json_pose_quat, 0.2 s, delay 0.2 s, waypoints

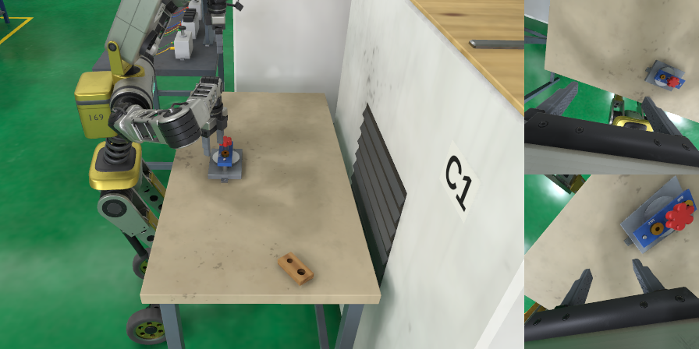R 293 -181 1033, 0 0 -100, 58 82 0, 70. L 349 250 1206, 0 0 -100, 0 -100 0, 110. Base. Camera 244 -1372 1820, 14 78 -60, 99 -16 2
{"right": {"position": [0.293, -0.181, 1.033], "rotation": [0.001, -0.304, -0.953, 0.002], "gripper": 0.070}, "left": {"position": [0.349, 0.250, 1.206], "rotation": [0.000, 1.000, 0.001, 0.000], "gripper": 0.110}, "base": [0.000, 0.000, 0.000]}

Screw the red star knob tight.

{"done": true}
